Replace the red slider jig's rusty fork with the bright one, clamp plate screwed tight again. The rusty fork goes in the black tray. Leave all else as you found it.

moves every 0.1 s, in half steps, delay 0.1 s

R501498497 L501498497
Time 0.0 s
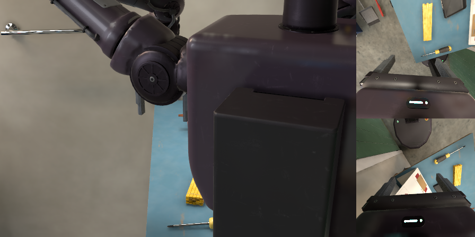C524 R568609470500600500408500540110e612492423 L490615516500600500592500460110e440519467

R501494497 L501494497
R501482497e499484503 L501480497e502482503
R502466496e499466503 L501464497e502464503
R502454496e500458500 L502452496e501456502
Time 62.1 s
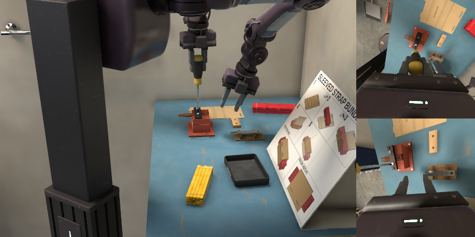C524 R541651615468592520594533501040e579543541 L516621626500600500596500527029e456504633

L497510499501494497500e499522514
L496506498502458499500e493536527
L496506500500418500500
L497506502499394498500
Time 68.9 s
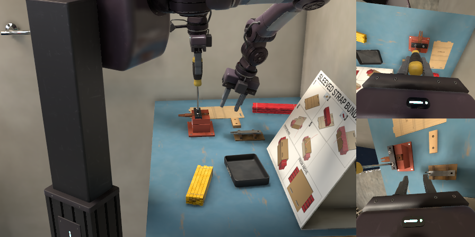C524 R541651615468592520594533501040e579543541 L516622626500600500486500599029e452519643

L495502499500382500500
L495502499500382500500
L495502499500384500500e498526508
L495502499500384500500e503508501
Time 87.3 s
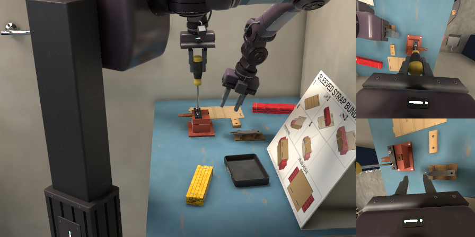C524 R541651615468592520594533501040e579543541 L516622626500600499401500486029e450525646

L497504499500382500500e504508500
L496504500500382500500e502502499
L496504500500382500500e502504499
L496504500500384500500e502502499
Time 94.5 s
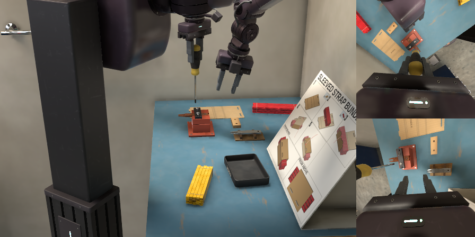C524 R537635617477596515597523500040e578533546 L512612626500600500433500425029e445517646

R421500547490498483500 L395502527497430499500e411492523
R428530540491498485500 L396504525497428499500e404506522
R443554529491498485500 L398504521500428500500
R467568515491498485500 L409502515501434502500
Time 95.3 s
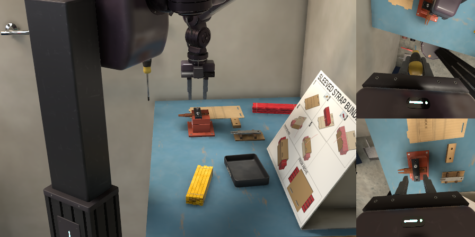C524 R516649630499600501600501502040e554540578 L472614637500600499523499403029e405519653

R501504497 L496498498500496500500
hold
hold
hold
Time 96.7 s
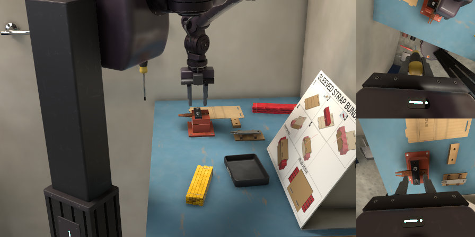C524 R516655630500600500600500502040e552544580 L470613637500600500529500404029e403517652

R501530497
R501522497
R500512496
hold
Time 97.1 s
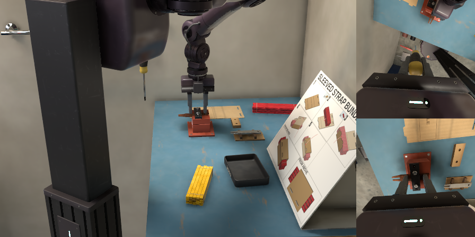C524 R516662630500600500600500502040e550548581 L470613637500600500529500404029e403517652

hold
R500500496499500503460
hold
R500500496500500500500
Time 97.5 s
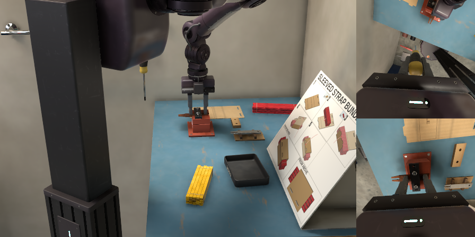C524 R516662630500600500600500502040e550548581 L470613637500600500529500404029e403517652

hold
R501500497
hold
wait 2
R501478497
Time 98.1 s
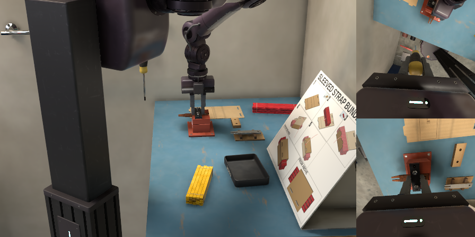C524 R516662630500600500600500502023e550548581 L470613637500600500529500404029e403517652

R505456497
R528450493
R556460488e532466479
R581478484e538476470
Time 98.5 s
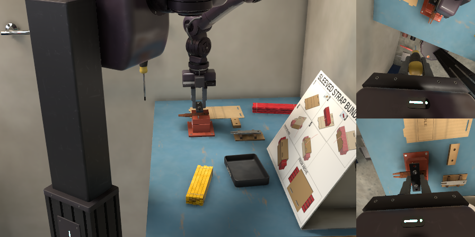C524 R519655630500600500600500502023e554543579 L470614637500600500529500404029e403517652

R590498484e537492469
R575522486500502500500e522508482
R550540491
R524552493
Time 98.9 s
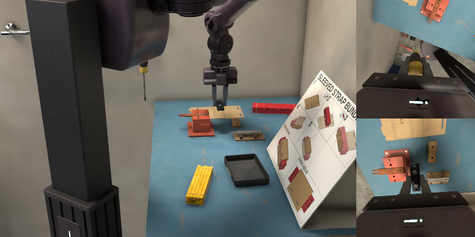C524 R536654627500600500600500502023e561540572 L470613637500600500529500404029e403517652

R507556496
R499550498
R499538498
R501520497
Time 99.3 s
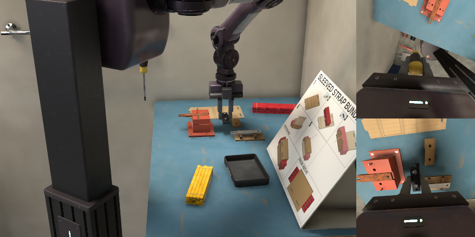C524 R539667627500600500600500501023e560548573 L470613637500600500529500404029e403517652

hold
hold
hold
R499514498
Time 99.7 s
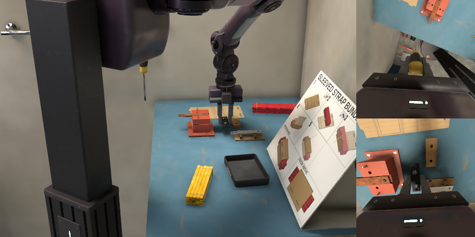C524 R539670626500600500600500502023e559550573 L470613637500600500529500404029e403517652

R499532498500498500500
R499534498e488540500
R499526498
R500514496
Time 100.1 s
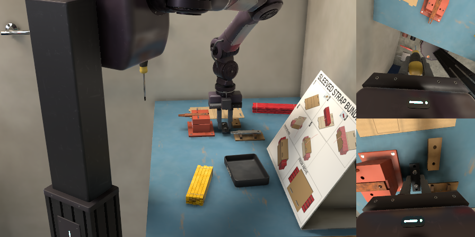C524 R539676627500600500600500502023e557555574 L470613637500600500529500404029e403517652

hold
hold
R501498497
R501500497500500500515
hold
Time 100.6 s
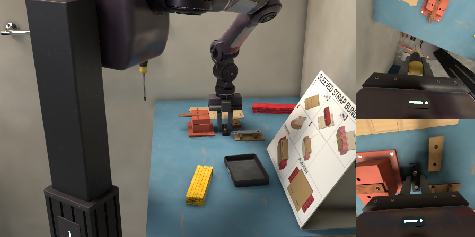C524 R539677627500600500600500503023e557557574 L470613637500600500529500404029e403517652

hold
hold
hold
hold
R501494497
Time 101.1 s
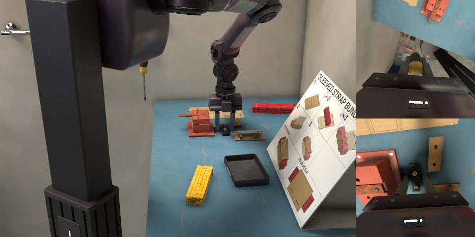C524 R539677627500600500600500503038e556557574 L470613637500600500529500404029e403517652

R501474497
R499452498
R498428497
R498410497500504500503
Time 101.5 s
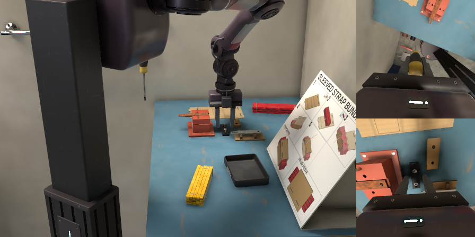C524 R539672627500600500600500502038e558554573 L470613637500600500529500404029e403517652

R489412497500518500500
R476428498500534500500
R459458501500556500500
R445486502500576500500
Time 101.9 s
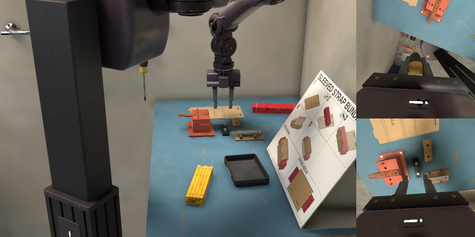C524 R537654627500600500599500489041e563544570 L470613637500600500529500404029e403517652

R439498504500584500500
R440500505500586500500e476526519
R439500504501586502500
R438498502501586502500 L500498496
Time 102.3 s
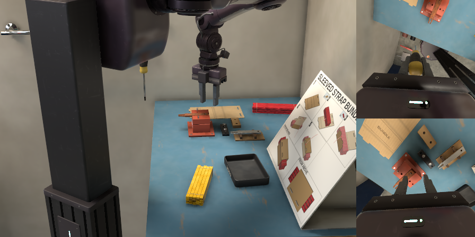C524 R524652628501600500574500433041e560549573 L470613637500600500529500404029e403517652

R443498501500584500500
R449500500500576500500
R461500500500558500500
R474498499500540500500
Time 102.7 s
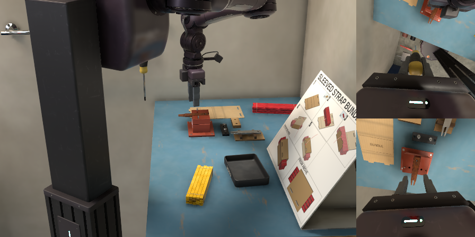C524 R511652630500600500520500402041e554556576 L470613637500600500529500404029e403517652

R487498498500520500500
hold
hold
hold
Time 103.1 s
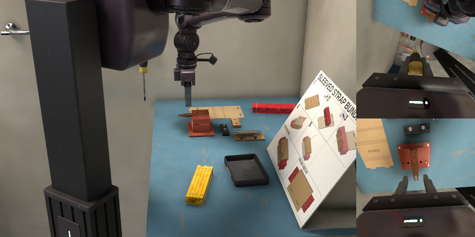C524 R508652630500600500502500400041e552558577 L470614637500600500529500404029e403517652

hold
R501516497
R501532497
R501538497
R501538497
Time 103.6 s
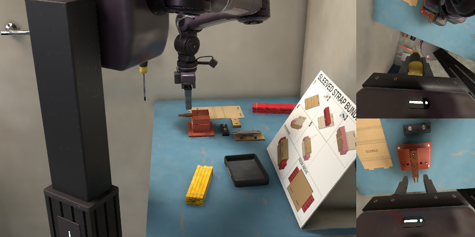C524 R508656630500600500502500400041e551560577 L470614637500600500529500404029e403517652

R501532497
R501524497
R501512497
hold
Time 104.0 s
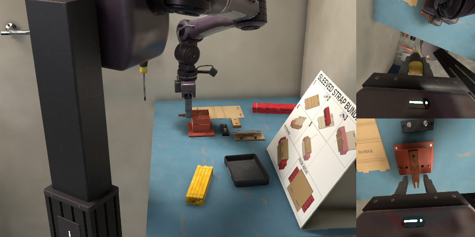C524 R508663630500600500502500400041e549564577 L470614637500600500529500404029e403517652

hold
R500500496500500500460
hold
R501498497
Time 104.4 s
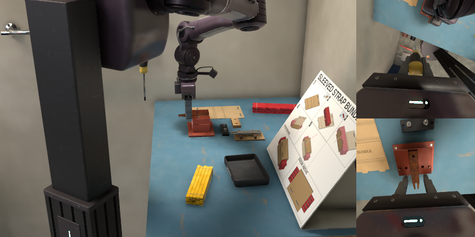C524 R508664630500600500502500400041e549564577 L470613637500600500529500404029e403517652

hold
hold
hold
hold
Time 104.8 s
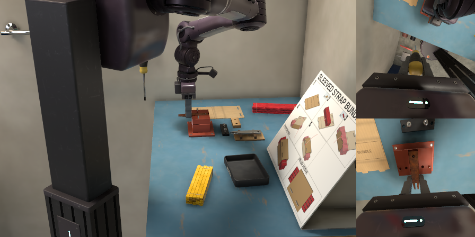C524 R508664630500600500502500400019e549564577 L470614637500600500529500404029e403517652

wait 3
R501476497
R501452495501502502500e513472502
R510444478501512502500
R521450457500522500500e541468478
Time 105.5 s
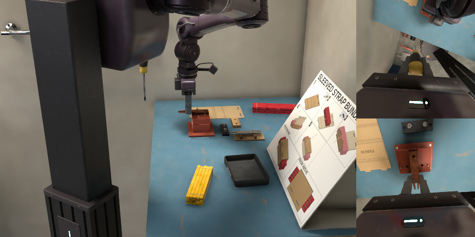C524 R508659630500600500501500400019e551561577 L470613637500600500529500404029e403517652

R537470434500536500500e554474461
R547490414500548500500e562492440
R551498407498552501500e560502429
R551500407498552501500e554488431
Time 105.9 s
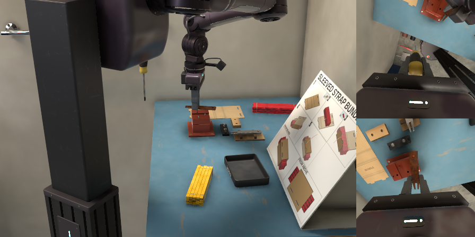C524 R515652617500600501475501403019e563556567 L470614637500600500529500404029e403517652

R549500406500552500500e549484426
R547498407500552500500e544492418
R547498407498552501500
R548500409498552501500
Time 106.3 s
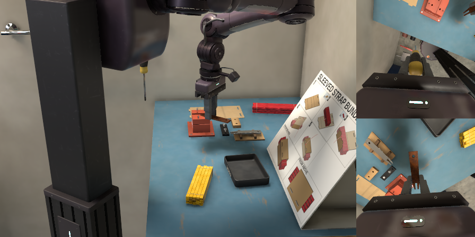C524 R526652596500600500438500421019e575554549 L470614637500600500529500404029e403517652

R550500408499552498500
R550500408499552498500
R548500409500554500500
R546500410500552500500
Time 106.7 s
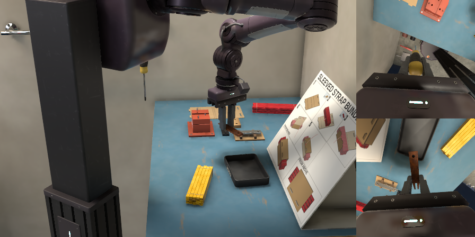C524 R537652576500600500412500452019e581553524 L470613637500600500529500404029e403517652

R541508420500544500500
R531518439500534500500
R516528467498518501500
R504532491
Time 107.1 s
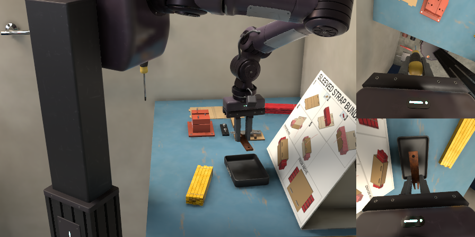C524 R546654558500600500401500485019e580550502 L470613636500600500529500404029e403517652

R498520501499500498500
hold
hold
hold
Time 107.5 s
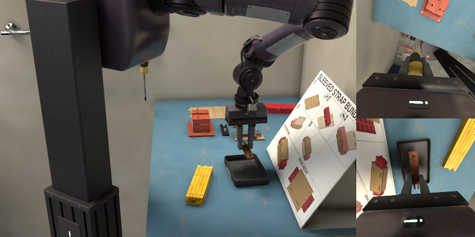C524 R547659557500600499401500488019e580551502 L470614637500600500529500404029e404517652

R498498497
hold
R499512498
R499534498
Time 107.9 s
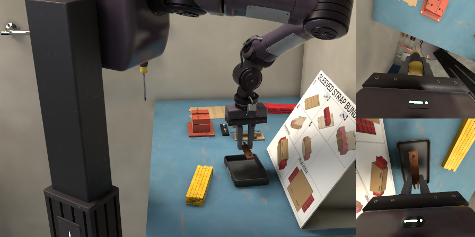C524 R547659557500600499401500487019e580551502 L470613636500600500529500404029e404517652

R500552496503500501500
R499560494
R499556494
R500544496
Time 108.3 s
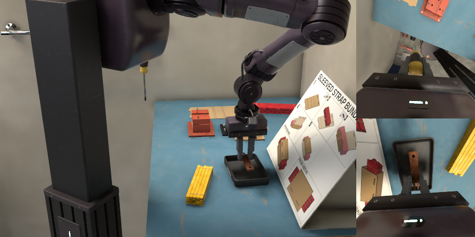C524 R547670556500600500401500487019e579555504 L470613637500600500529500404029e404517652

R499526498
R496510498
R497500499
hold
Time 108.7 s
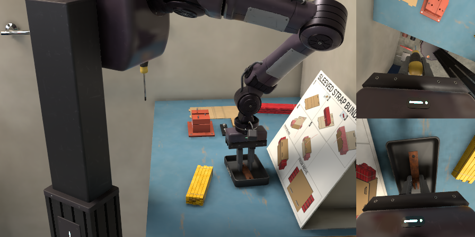C524 R547676556500600500401500487019e579558506 L470613637500600500529500404029e404517652

hold
R497500499500500500519
hold
hold
hold
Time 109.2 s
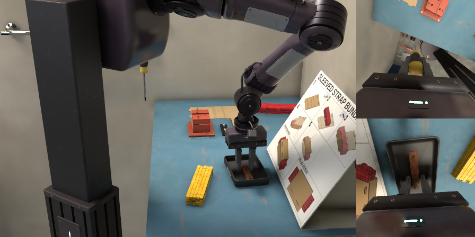C524 R547676556500600500401500487033e579558507 L470613637500600500529500404029e404517652

hold
hold
R497486499
R497464499e503482493
R499438498e503470482
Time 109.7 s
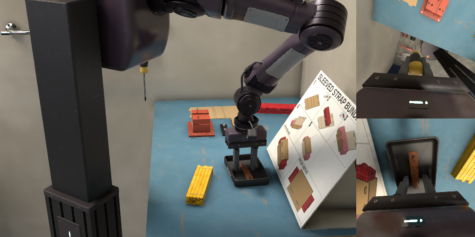C524 R547675556500600500401500487038e579558506 L470613637500600500529500404029e404517652

R499416498e501464471
R500412512500490500504e502468485
R500422535500474500500
R502446562499454498500
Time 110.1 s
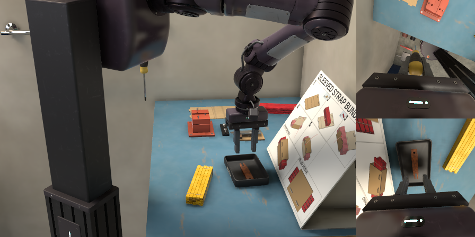C524 R547659557500600501401500484038e579551501 L470613636500600500529500404029e404517652

R505476587499436498500
R507496603497428499500
R504500605499424498500
R502498601500424500500e495498601
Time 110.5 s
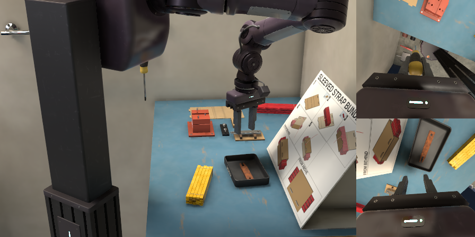C524 R549652575500600500418500443042e582551517 L470613637500600500529500404029e404517652

R504496600500426500500e488492600
R504496600502426499500
R504498600502424499500
R505508587502434499500
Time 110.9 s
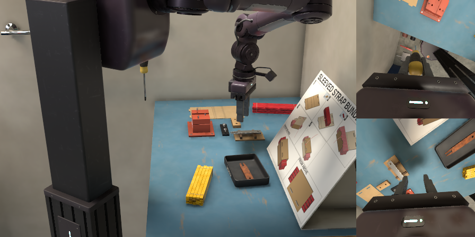C524 R550652598500600500463500407042e579551538 L470613637500600500529500404029e404517652

R504524565502452499500
R501536537500472500500
R500538512500488500500
R500528500
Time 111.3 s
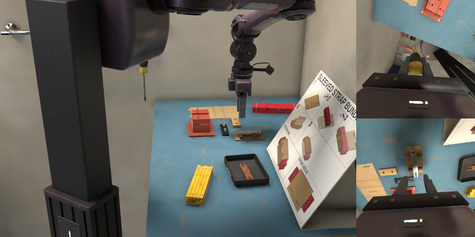C524 R551657614500600499501499400042e574552552 L470614637500600500529500404029e404517652

R500512496
R500502496
hold
hold
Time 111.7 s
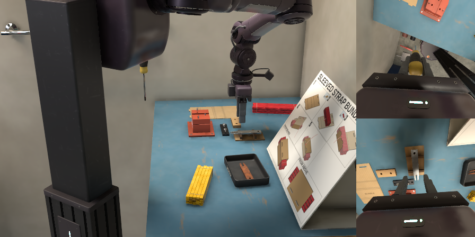C524 R551661614500600500502500400042e573554553 L470613637500600500529500404029e403517652

hold
hold
R497498499
hold
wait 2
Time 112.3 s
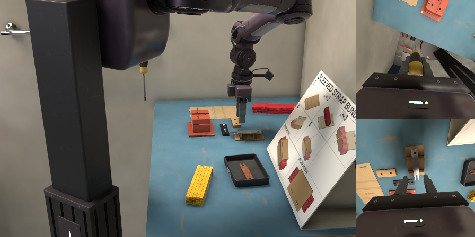C524 R551661614500600500502500400042e573554553 L470613637500600500529500404029e403517652

R500516496
R501532495
R501540495
R500542496
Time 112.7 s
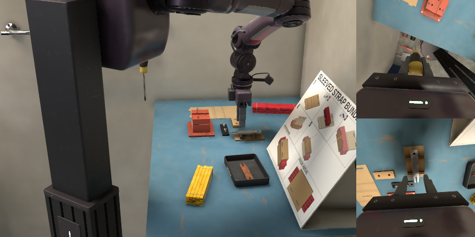C524 R552666613500600500502500400042e572556554 L470613637500600500529500404029e403517652

R500536496e488516514
R499526498502500499500
R499512498
hold
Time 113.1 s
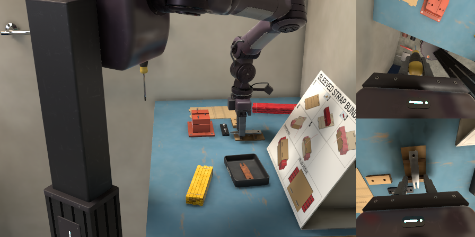C524 R552673613500600500502500400042e570560556 L470614637500600500529500404029e403517652

hold
R501498497500500500460
R501500497500500500460
R499500498500500500460
hold
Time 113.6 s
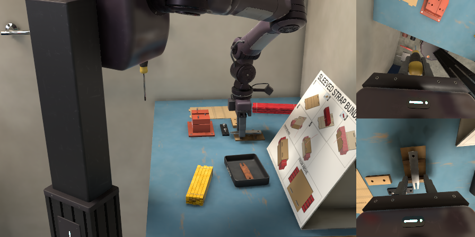C524 R552674613500600500502500400042e570560555 L470613637500600500529500404029e403517652

R497498499502500499470
R499498498
hold
hold
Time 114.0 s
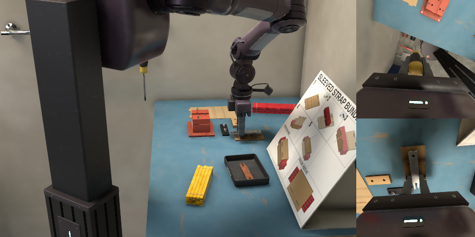C524 R552674613500600500502500400019e570560555 L470613637500600500529500404029e403517652

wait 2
R499476498
R499452498
R497428499
R488416500
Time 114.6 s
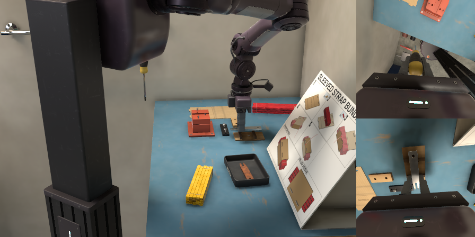C524 R552669613501600501502501400019e572558554 L470614637500600500529500404029e403517652

R464424510
R438444521
R418470530e468494556
R408490534e457504565
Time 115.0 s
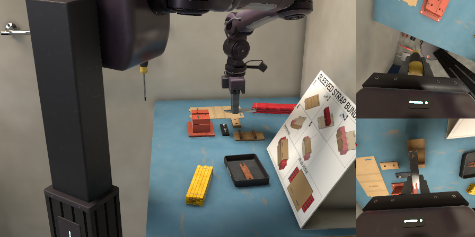C524 R544653616500600501502501400019e572551555 L470613636500600500529500404029e403517652

R406498533e452510564
R405500531500500500500
R406498530
R411500530
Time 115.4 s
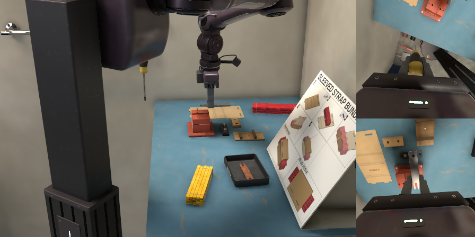C524 R524652624501600500502500400019e562553569 L470614637500600500529500404029e403517652

R430516523
R454532513
R480538505
R497534499
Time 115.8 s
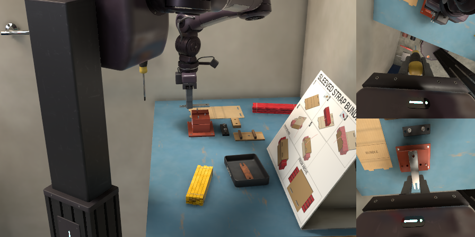C524 R508656630501600500502500400019e551557578 L470613637500600500529500404029e403517652

R502518496
hold
R501498497
hold
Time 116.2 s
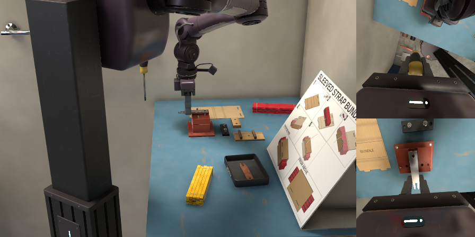C524 R507661630501600500502500400019e550560578 L470613637500600500529500404029e404517652

hold
hold
hold
R502498496
